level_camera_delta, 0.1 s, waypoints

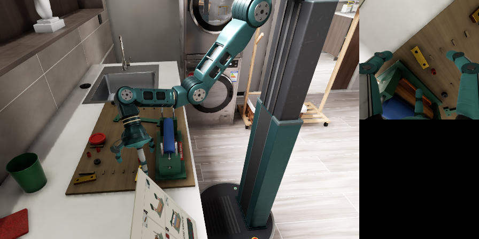R -163 579 591, 0 100 -1, -44 0 90, 128, tips 0 -71 152, 63 37 153, -63 36 153. Base. Camera 672, -1 56 83, 100 2 0

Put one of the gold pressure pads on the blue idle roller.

R501542501500499500478t500505500i488493500m513492500 B500500500
